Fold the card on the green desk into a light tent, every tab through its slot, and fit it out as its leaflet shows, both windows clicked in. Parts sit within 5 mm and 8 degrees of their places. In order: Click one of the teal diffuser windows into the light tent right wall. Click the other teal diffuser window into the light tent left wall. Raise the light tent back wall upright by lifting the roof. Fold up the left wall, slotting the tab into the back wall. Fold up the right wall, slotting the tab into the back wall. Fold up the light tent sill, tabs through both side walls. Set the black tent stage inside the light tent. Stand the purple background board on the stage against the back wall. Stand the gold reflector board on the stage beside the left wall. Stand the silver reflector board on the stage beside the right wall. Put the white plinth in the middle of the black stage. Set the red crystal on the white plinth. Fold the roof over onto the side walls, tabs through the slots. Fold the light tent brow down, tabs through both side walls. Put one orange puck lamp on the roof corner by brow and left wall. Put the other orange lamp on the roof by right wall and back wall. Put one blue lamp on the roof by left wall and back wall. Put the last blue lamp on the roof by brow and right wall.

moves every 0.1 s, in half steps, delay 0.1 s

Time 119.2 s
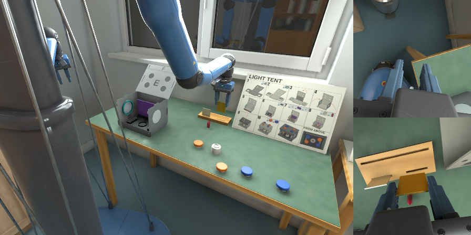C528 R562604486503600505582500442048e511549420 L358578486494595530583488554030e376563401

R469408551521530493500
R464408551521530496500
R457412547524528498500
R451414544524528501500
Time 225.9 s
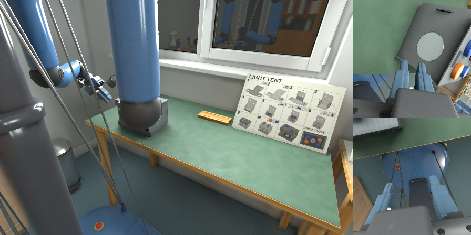C528 R459588422501600501584500446056e479548347 L412602485569571486569429485022e386548415

L500500500500500500531
hold
hold
hold
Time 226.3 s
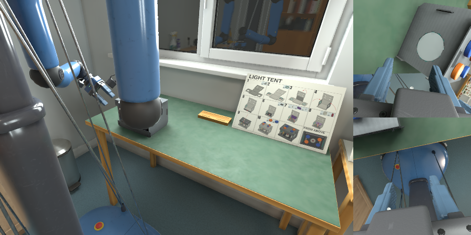C528 R459588422501600501584500446056e479548347 L412603485569571486569429485060e386548415

hold
hold
hold
hold
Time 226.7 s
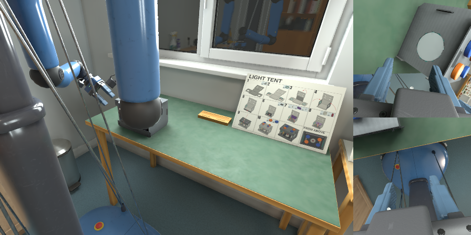C528 R459588422501600501584500446056e479548347 L412603485569571486569429485060e386548415

hold
hold
hold
hold
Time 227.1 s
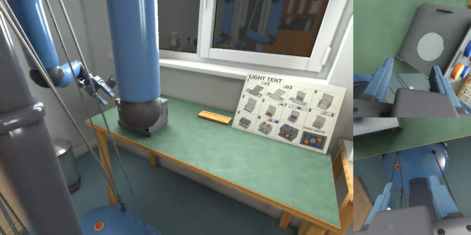C528 R459588422501600501584500446056e479548347 L412602485569571486569429485060e386548415

done
